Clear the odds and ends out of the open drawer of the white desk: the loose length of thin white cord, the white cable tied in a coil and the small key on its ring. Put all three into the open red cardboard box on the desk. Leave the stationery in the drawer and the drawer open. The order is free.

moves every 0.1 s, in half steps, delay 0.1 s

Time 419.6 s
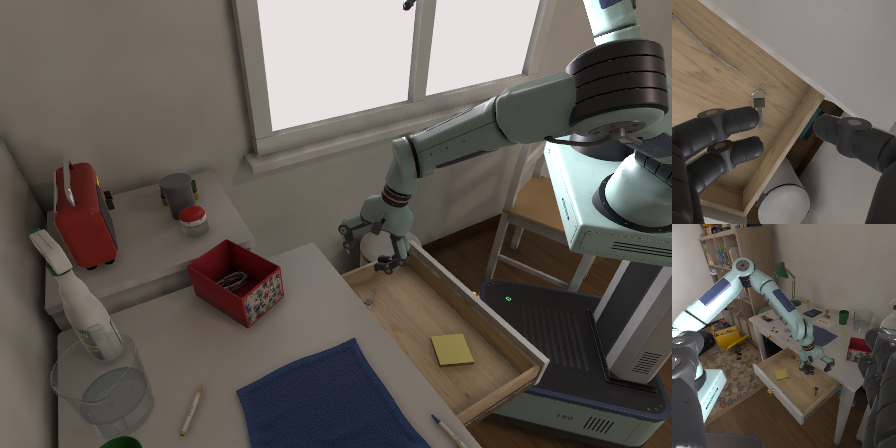C536 R566536532487521403403516517153t500408677i515590678m485590678e658504574 L519664431475597500409477535043t500536661i515470660m485470660e584548377

L521552506504488478500t500496501i500501500m500501500
L514552503504490480500t500504503i500502499m500502499
L508554501502492484500t500498500i500501500m500501500
L503548499501494487500
L501540498499496491500
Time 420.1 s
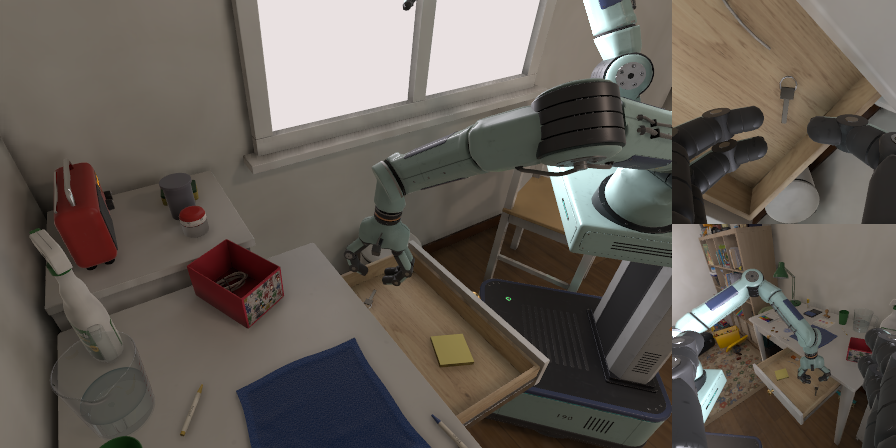C536 R566536532487522403403516517153t500408677i515590678m485590678e658504574 L523679432493600501404493526035t500531660i515474660m485474660e578559379

L499532497500496496500e489532500
L496526499
L496514499
hold
hold
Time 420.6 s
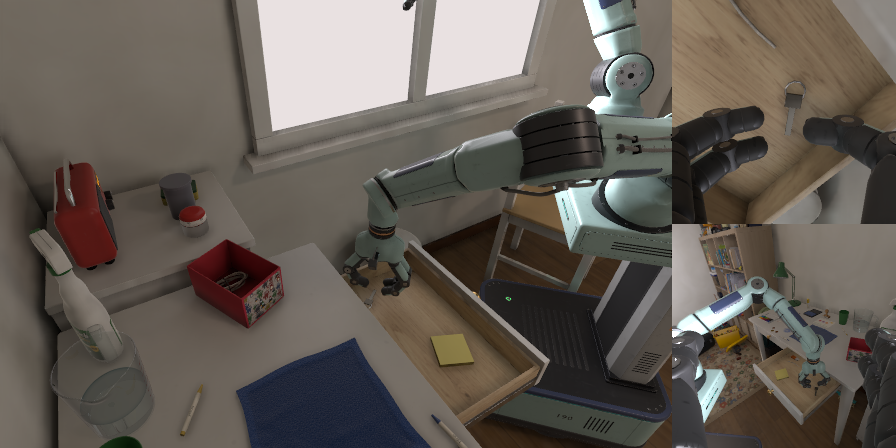C536 R566536532487522403403516517153t500408677i515590678m485590678e658504574 L523685432497600501403496524032t500528659i515474660m485474660e576564379

hold
L497516497
L492532493
L487540490
L483538489
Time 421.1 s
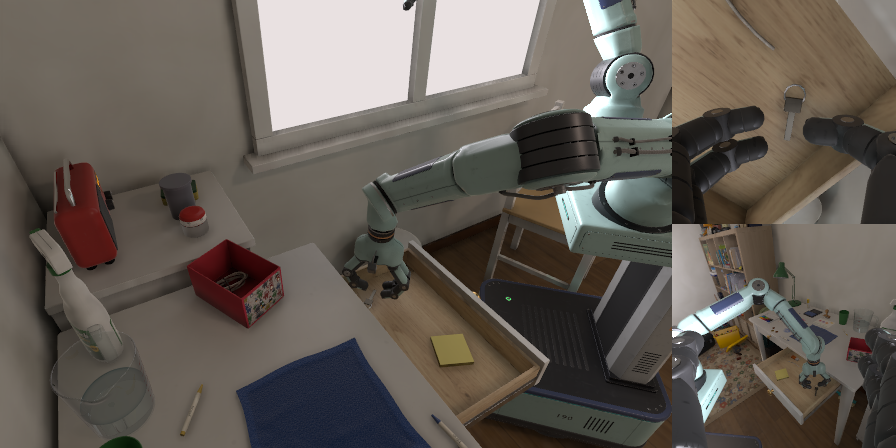C536 R566536532487521403403516517153t500408677i515590678m485590678e658504574 L521691430497600501403496524032t500528659i515474660m485474660e574569379

L487530490
L491522494
L496518499
L500516500
L500510500
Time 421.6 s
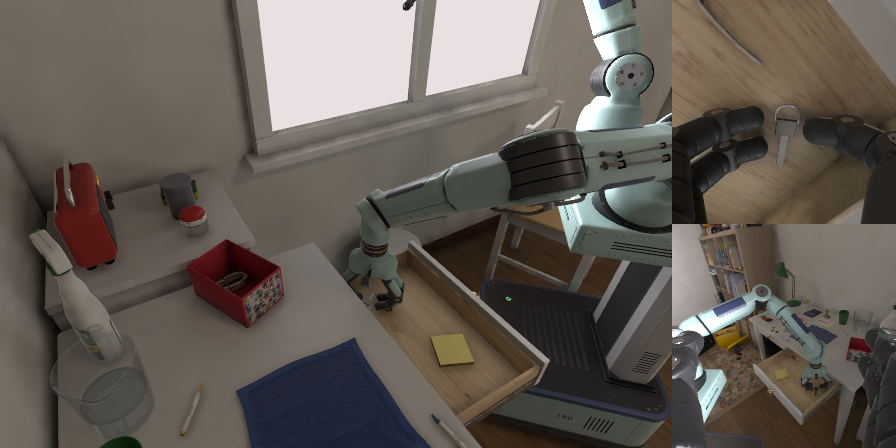C536 R566536532487521403403516517153t500408677i515590678m485590678e658504574 L519697429497600501403497524032t500528659i515474660m485474660e573574380

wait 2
L498504499i500499501m500499501
L498502499
hold
L500502500m500499501
Li500499501
hold
Lt500498500i500501501m500501501
Lt500495500i500505501m500504501
Li500505500m500505500
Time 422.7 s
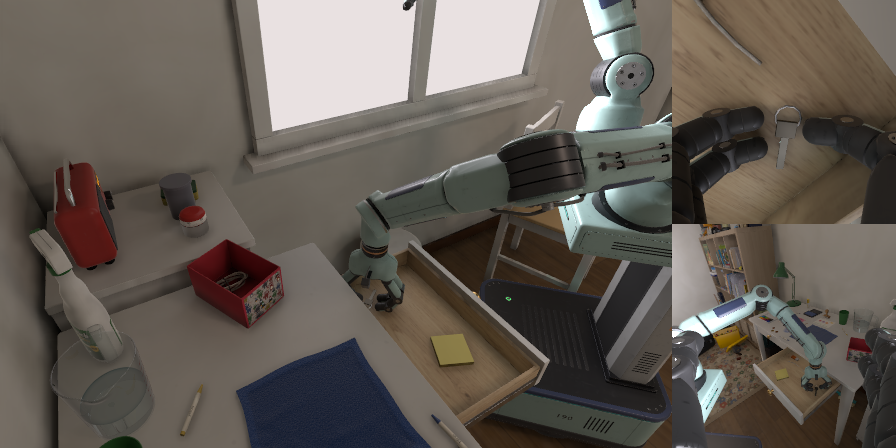C536 R566536532487521403403516517153t500408677i515590678m485590678e658504574 L519697429497600501403497524031t500527659i515474660m485474660e573573380

Lt500496500i500505500m500505500
Lt500497500i500505500m500505500
Li500505500m500505500
Lt500497499i500505500m500504500
Lt500496499i500505500m500504500
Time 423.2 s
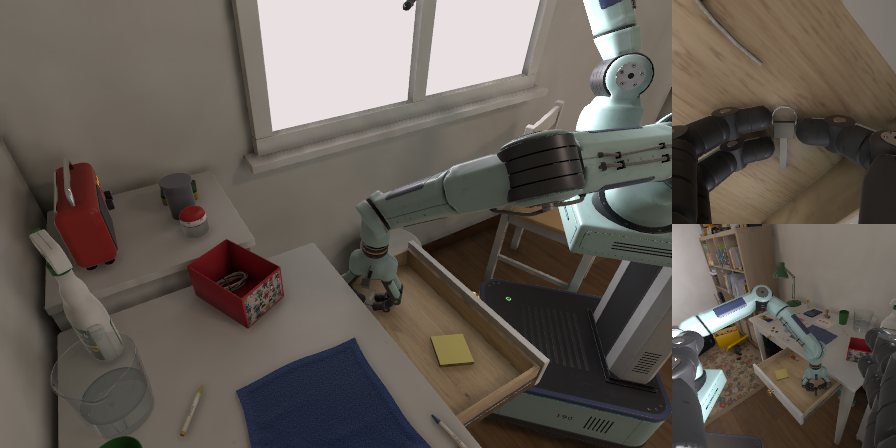C536 R566536532487521403403516517153t500408677i515590678m485590678e658504574 L519697429497600501403496524018t500522659i515482660m485482660e573574380

Lt500501499i500499500m500504500
Lt500499499i500501500m500501500
Lt500496497i500503498m500502498
Lt500496498i500503499m500501499
hold
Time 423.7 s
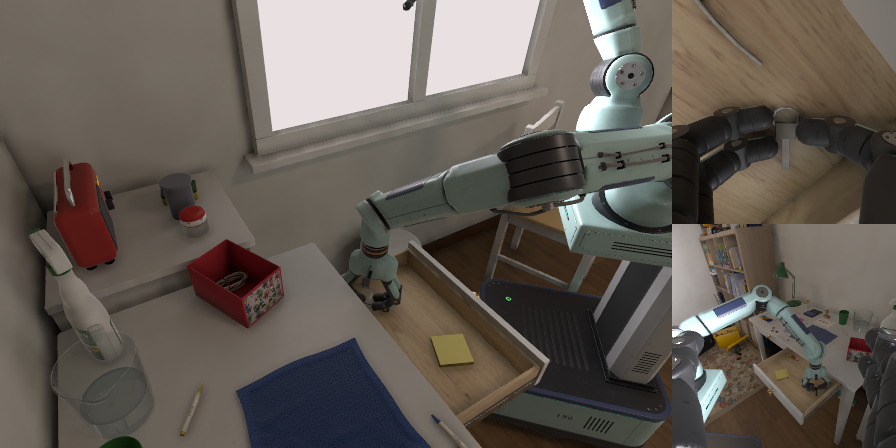C536 R566536532487521403403516517153t500408677i515590678m485590678e658504574 L519697429496600501403496524016t500521658i515482660m485483659e573574380

Lt500496498i500504499m500502499
Lt500495498
hold
Lt500494498i500505499m500503499
L499498502
L509480506
L517458511e512464492
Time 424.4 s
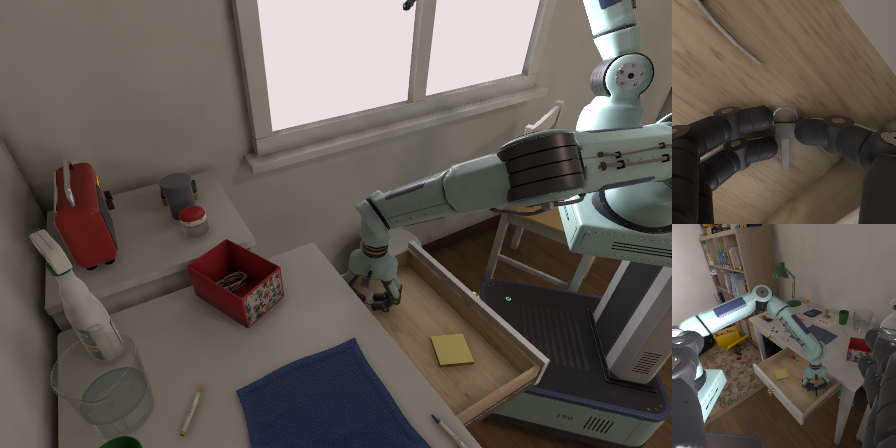C536 R566536532487521403403516517153t500408677i515590678m485590678e658504574 L520696429496600501403496524016t500521659i515482660m485483660e573572380

L520432514500502506500t500497498i500504498m500502499e520442488
L518418514499506514500e529422488
L503416510497508525500e531418493
L488426504496510531500
L474436500496512533500
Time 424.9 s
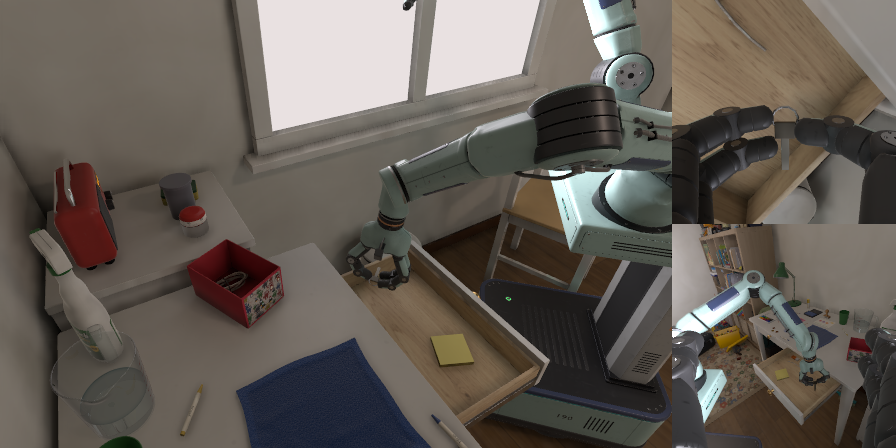C536 R566536532487521403403516517153t500408677i515590678m485590678e658504574 L521676432479598500406480529016t500521659i515482660m485483660e580554378

L465440495494514532500
L457442494493514534500
L450446491493514534500e518476492
L440448489491514533500e513490490
L431448485489514532500e507498492
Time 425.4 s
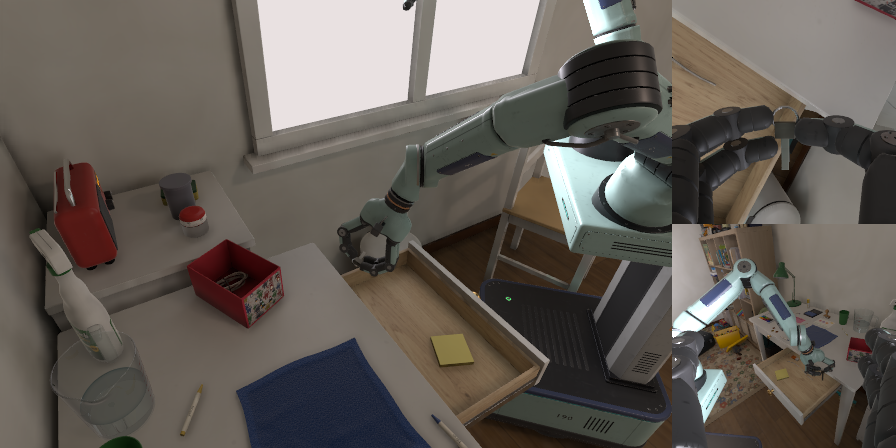C536 R566536532487521403403516517153t500408677i515590678m485590678e658504574 L506659430448586498423454544016t500521659i515482660m485483660e585545377

L422448484487514532500e502502494
L417448482484514530500e497506497
L411452480483514526500
L409454479483514521500
L408458478483514515500
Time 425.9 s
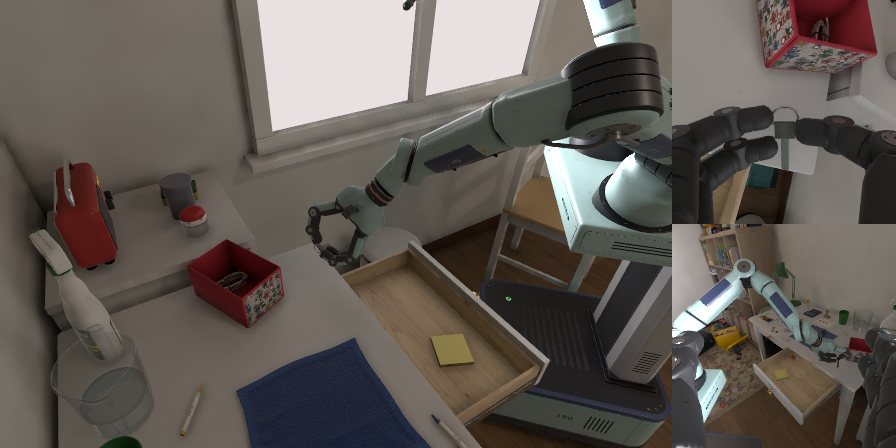C536 R566536532487521403403516517153t500408677i515590678m485590678e658504574 L485646425431572495440446559016t500521659i515482660m485483660e585545377

L405460479483512510500e483514517
L402464476483512504500
L404468477485512500500
L409470479486512499500
L415476481486510497500
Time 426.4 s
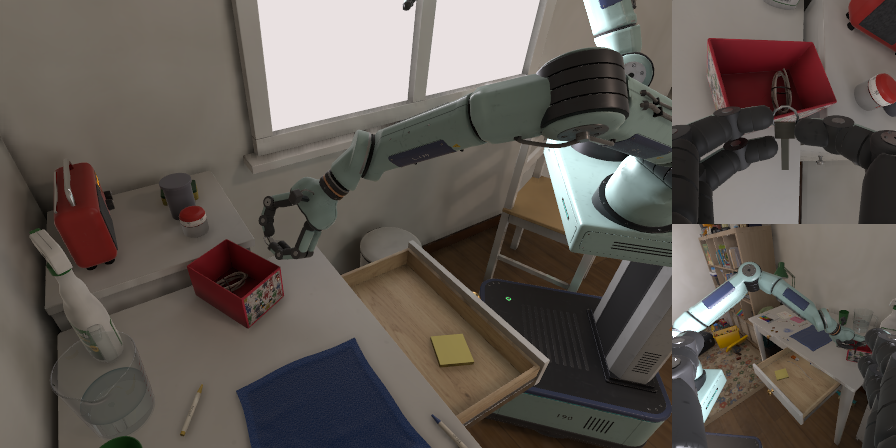C536 R566536532487521403403516517153t500408677i515590678m485590678e658504574 L460637419428569492449455573016t500521659i515482660m485483660e579549385

L421482481488508493500
L428488482490506494500
L431494483491506494500
L443506486495504496500
L459516490499502497500
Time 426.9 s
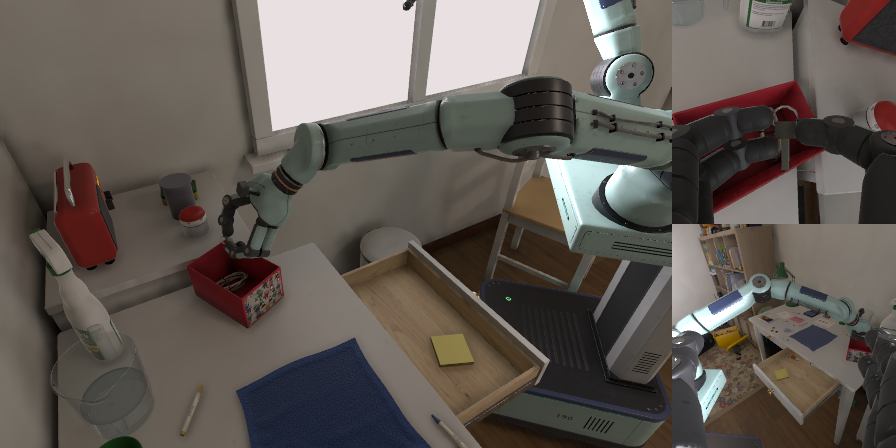C536 R566536532487521403403516517153t500408677i515590678m485590678e658504574 L441635414432573491451464579016t500521659i515482660m485483660e570562394

L478514496
L492506499t500497499i500505497
hold
L500500500
hold
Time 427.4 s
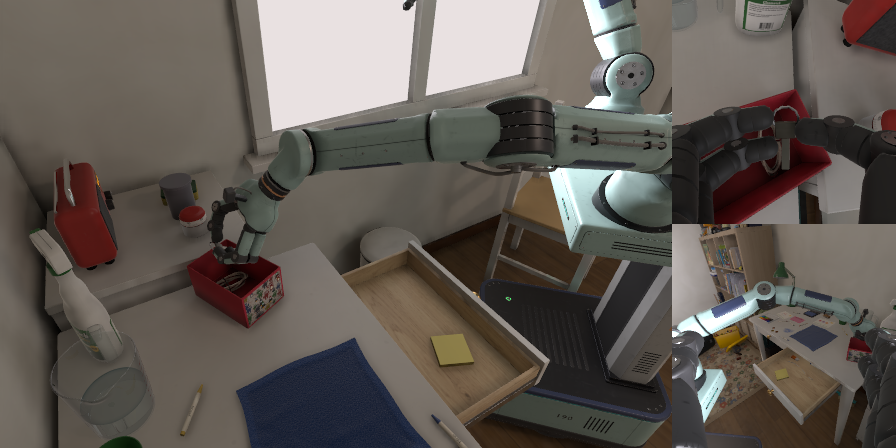C536 R566536532487521403403516517153t500408677i515590678m485590678e658504574 L438637414432573491451464580016t500521659i515482660m485484660e568567396

L500514500
L500532500t500495498i500505498m500503499
L500550500
L500554500t500494497i500506497m500504498
L502550501
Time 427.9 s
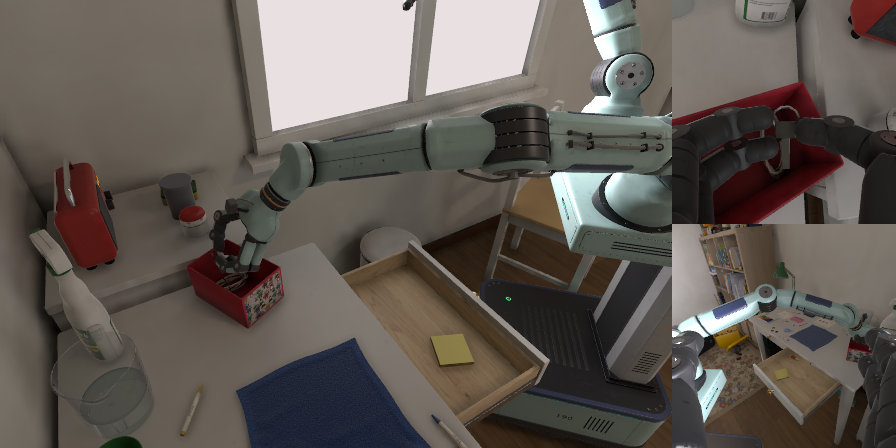C536 R566536532487521403403516517153t500408677i515590678m485590678e658504574 L438646414432573491451464580016t500521659i515482660m485484660e567571396

L500540500
L500534500t500493497i500507497m500505498
L500528500
L500516500
L502506501t500495498i500506498m500503499
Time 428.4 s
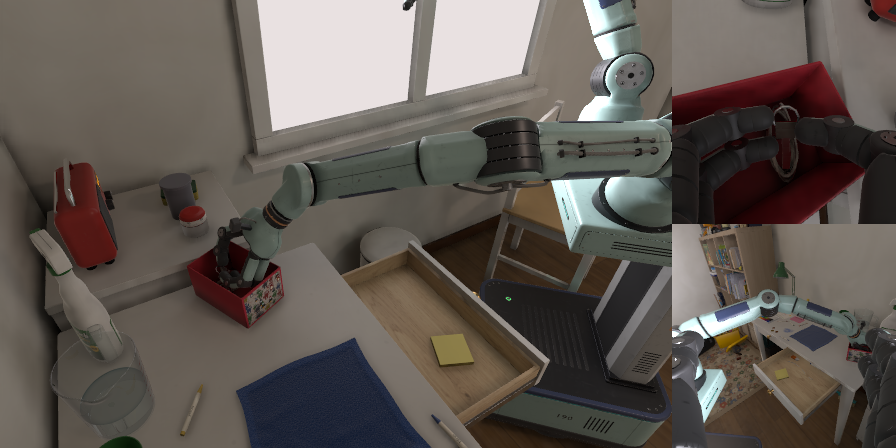C536 R566536532487521403403516517153t500408677i515590678m485590678e658504574 L438654414432573491451464580016t500521660i515482660m485484660e566576397

hold
Lt500496498i500504498m500502499
Lt500497498
Lt500499499i500502499m500501499
Lt500501500i500499500m500499500
hold
Lt500501500m500498500
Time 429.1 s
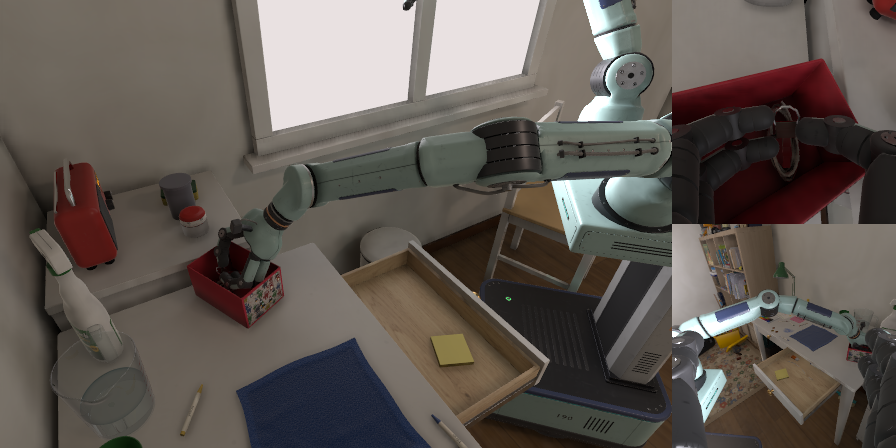C536 R566536532487521403403516517153t500408677i515590678m485590678e658504574 L438655414432573491451464580017t500522660i515482660m485484660e566576397

Lt500502500i500498500m500497500
L500498500t500500499m500497500
L500482500
L500462500
L500440500t500499500
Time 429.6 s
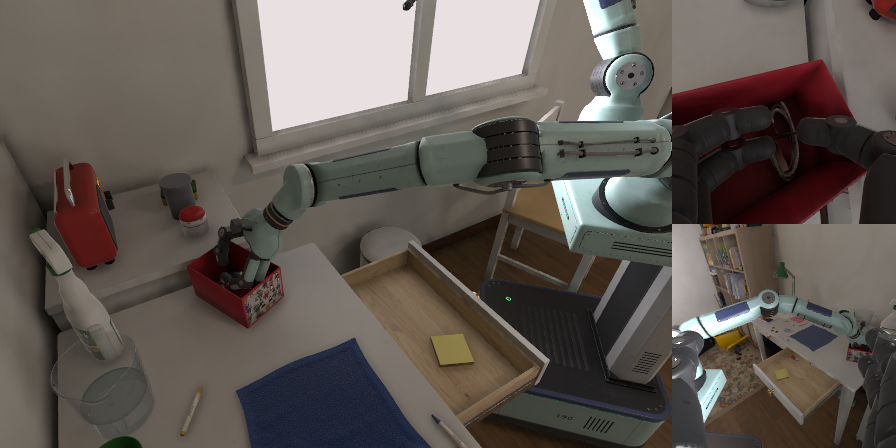C536 R566536532487521403403516517153t500408677i515590678m485590678e658504574 L438652414432573491451464580020t500523659i515480660m485481660e567573396

L500426500t500499500
L515426500
L535434499498500499500
L558460495496502499500
L575488495494502498500e539434462
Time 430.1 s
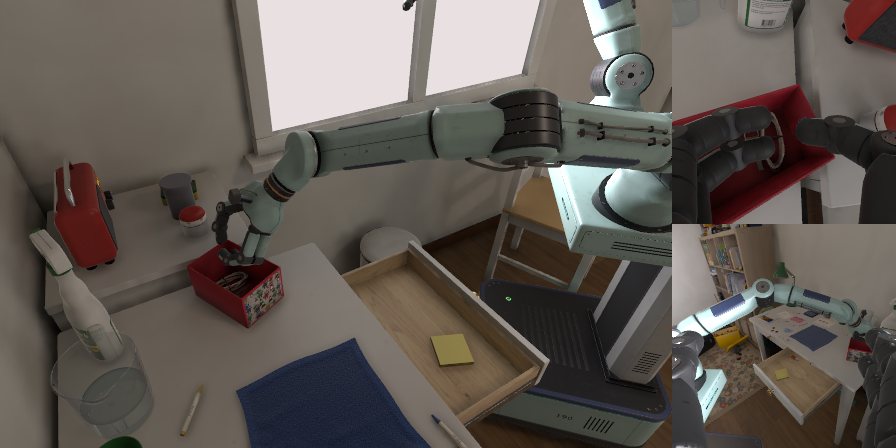C536 R566536532487521403403516517153t500408677i515590678m485590678e658504574 L443635414432572490451465580019t500522659i515480660m485480660e572558392

L587508494494502498500
L594516492493502497500
L601522491493502497500
L604528492493502495500e539452472
L607532491491502494500e537462472
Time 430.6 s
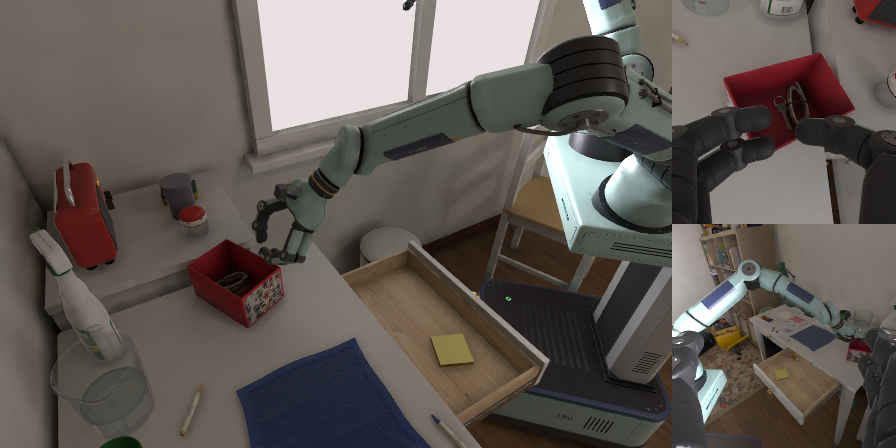C536 R566536532487521403403516516153t500408677i515590678m485590678e658504574 L467637412432572487453471583019t500522659i515480660m485480660e583542383

L607536491491504494500
L605540490491504496500
L604542488491502496500
L601544489491502494500e520492478
L600546486491502494500
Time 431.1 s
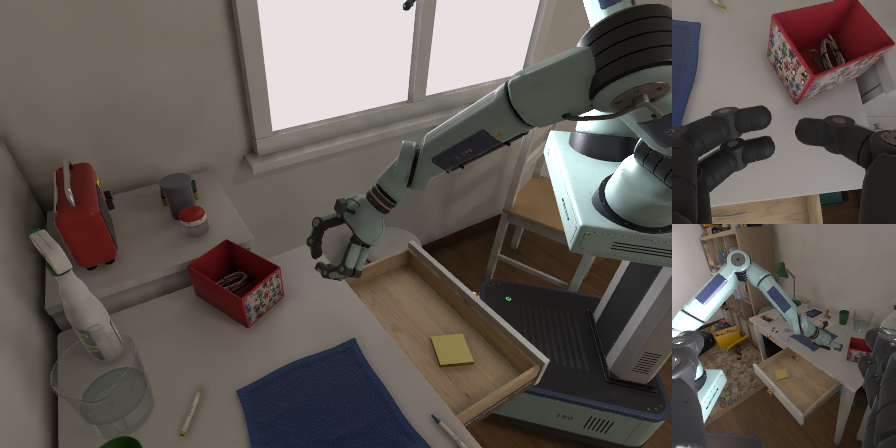C536 R566536532487521403403516517153t500408677i515590678m485590678e658504574 L495647409434573483455479587019t500522659i515480660m485480660e591536377

L598552485491502496500
L595556484491504496500
L590562484491504496500
L583570481491502496500e487544473
L570576476493502497500e484560470
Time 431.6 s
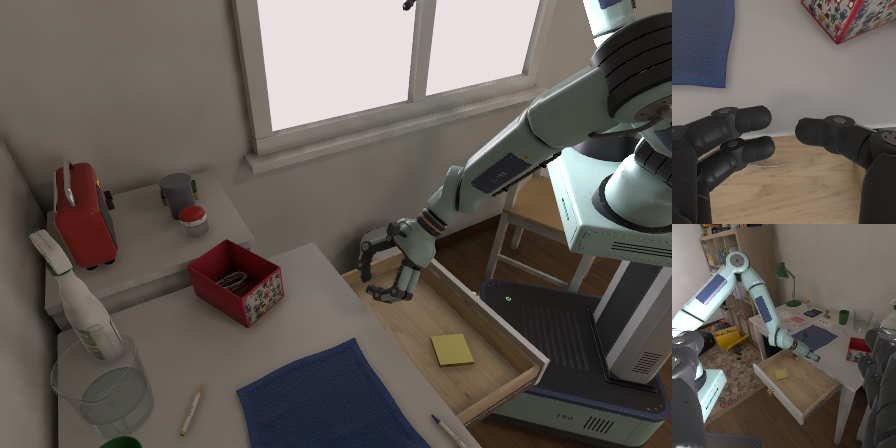C536 R566536532487521403403516517153t500408677i515590678m485590678e658504574 L523664404436574479457488589019t500522659i515480660m485480660e591541371

L545578473494502498500e481568471
L523576475494500498500e479568477
L502560479
L491538486
L492516493
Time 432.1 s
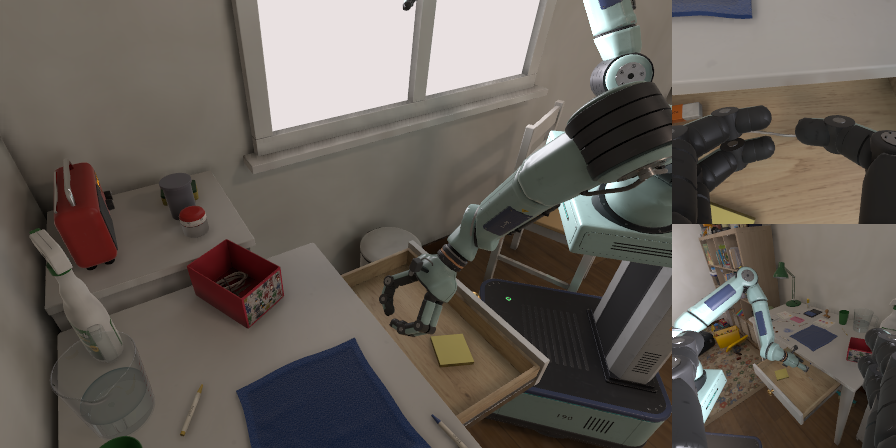C536 R566536532487522403403516517153t500408677i515590678m485590678e658504574 L529680398437574476457492590019t500522659i515480660m485480660e587557366

hold
hold
hold
hold
L488514493m500499500
L477528487
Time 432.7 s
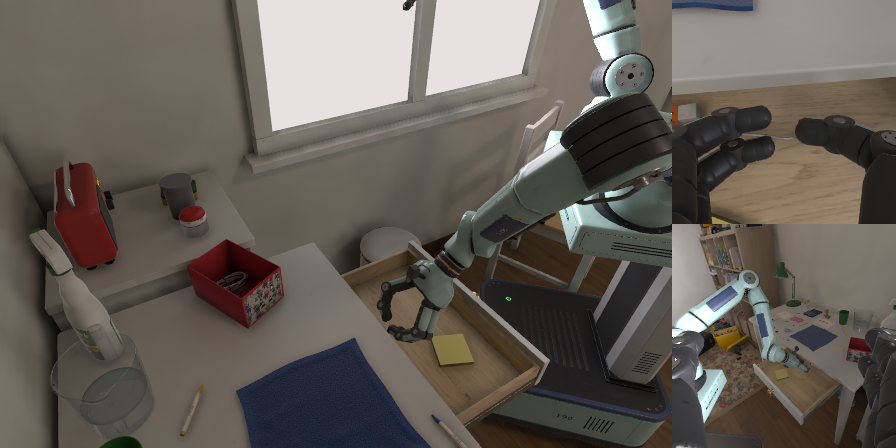C536 R566536532487521403403516517153t500408677i515590678m485590678e658504574 L527682398437574476457492590019t500522659i515480660m485480660e586558366

L472536484
L472534484
L475530486
L481524488
L490520494
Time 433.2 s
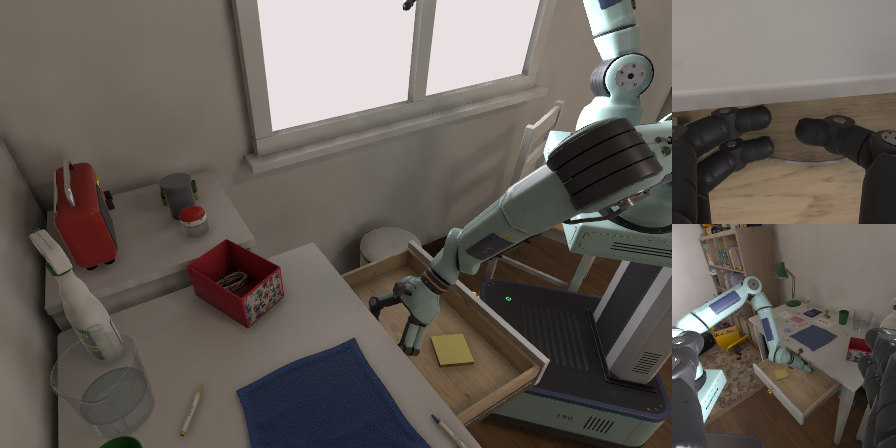C536 R566536532487522403403516517153t500408677i515590678m485590678e658504574 L520691394437574476457492590019t500522659i515480660m485480660e584566365

L499516497
L501510498
L500504500
hold
hold
L500502500
L500504500m500500501
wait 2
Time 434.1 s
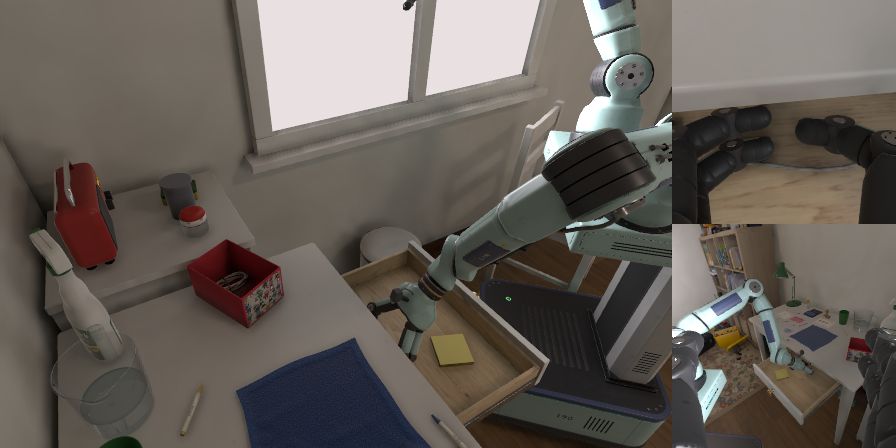C536 R566536532487521403403516517153t500408677i515590678m485590678e658504574 L520693393437574476457493590019t500522659i515480660m485480659e583568365

hold
L503502503
L515502510m500499502
L528502516
L536504519m500499501
L538504519
L539504522e500512494
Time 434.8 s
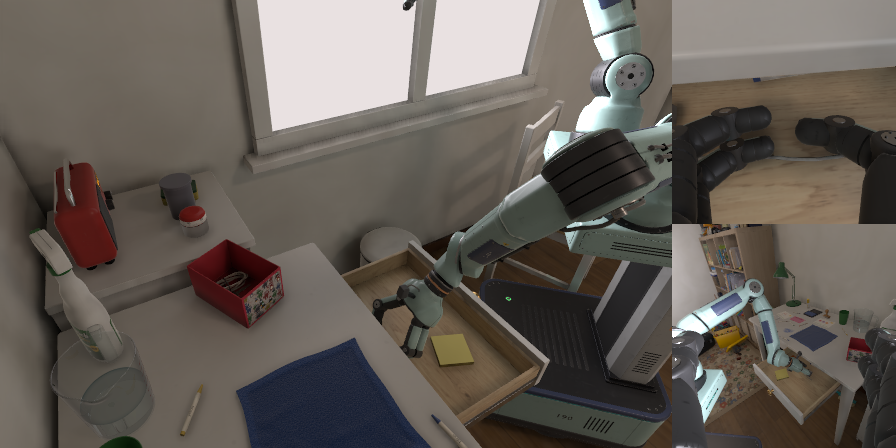C536 R566536532487521403403516517153t500408677i515590678m485590678e658504574 L525693396436573476458493590019t500522659i515480660m485480660e583568365

L540506523503500499500
L535508520
L530504516m500498501
L520488510499502497500
L509470504496506494500m500497502
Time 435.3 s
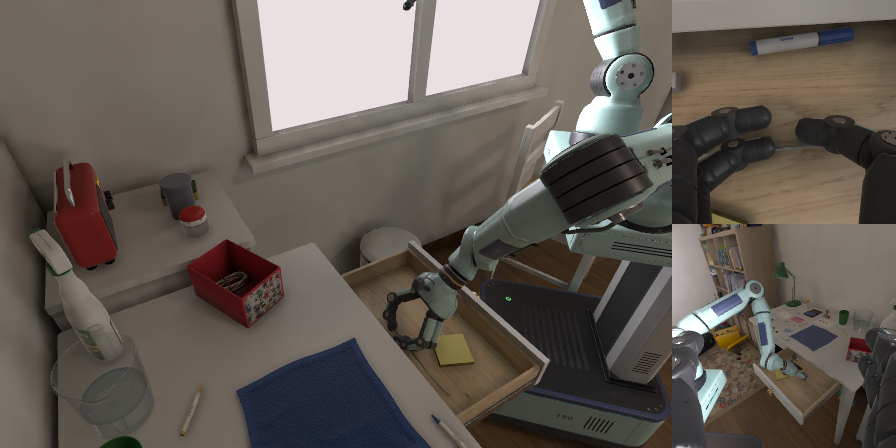C536 R566536532487521403403516517153t500408677i515590678m485590678e658504574 L534693401437574477458493590019t500522659i515480660m485481660e583569365

L500464500491514490500m500499501
L499472502487522484500m500500499
L499482502486526481500m500501499
L500486500484526481500
L500486500487528480500
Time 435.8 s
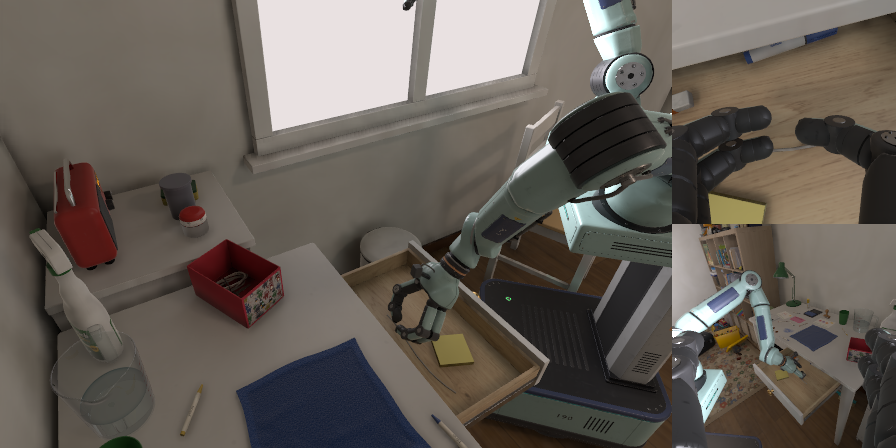C536 R566536532487521403403516517153t500408677i515590678m485590678e658504574 L534686401443579479474507596020t500522659i515480660m485479660e584554371

L502486501487528480500e507456520
L502486501486528481500e507460520
L502488501486528481500
L500488500488530480500
L502486501488530480500
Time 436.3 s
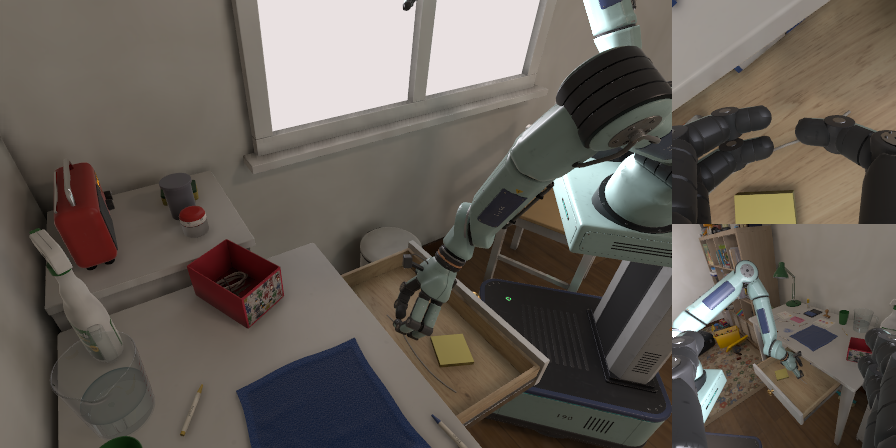C536 R566536532487521403403516517153t500408677i515590678m485590678e658504574 L535683402452586482503521598020t500522659i515480660m485479660e586543377

L504488501490530481500
L502488501490530481500
L504488501490532481500
L506488502492532482500
L506490502491532484500
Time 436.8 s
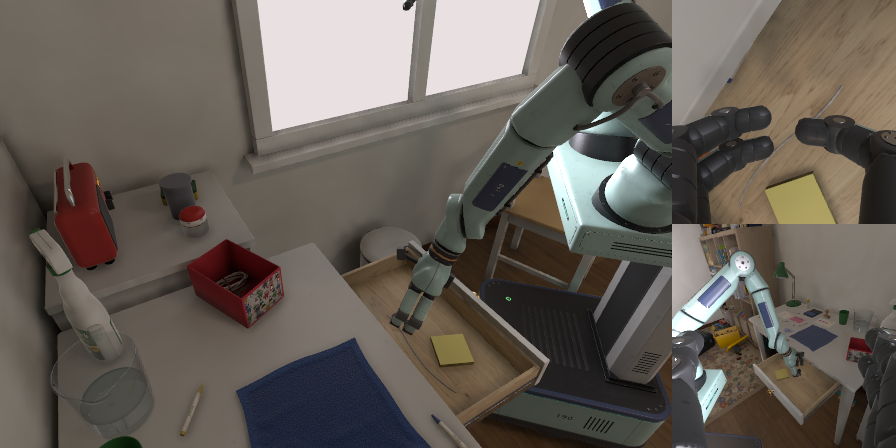C536 R566536532487521403403516517153t500408677i515590678m485590678e658504574 L536680402463592487534527590020t500522659i515480660m485479660e587534385

L506492502491532484500
L509494504494532483500e499480536
L509496504496532483500
L508500501495530485500e492486546
L506504502496526488500e489490549
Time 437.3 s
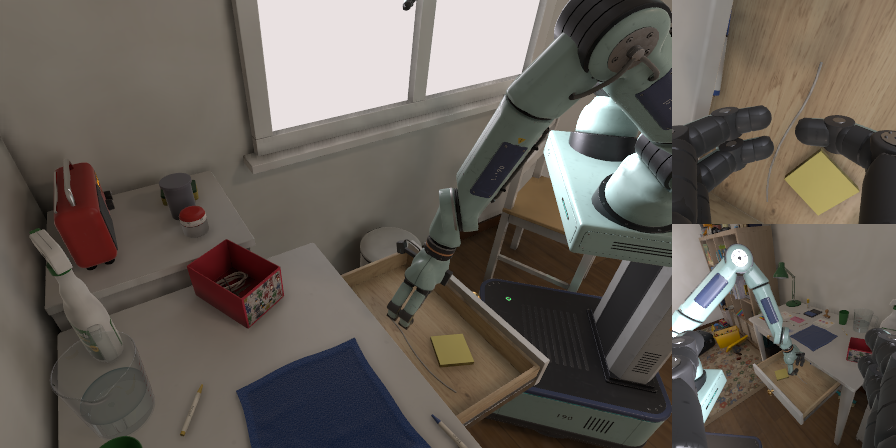C536 R566536532487521403403516517153t500408677i515590678m485590678e658504574 L538678403474596491563524574020t500522659i515480660m485479660e587529395

L503504503496524490500
L504506501497524490500
L504508500498524488500e500510478
L504508501498526488500e503518454
L504510500499528487500
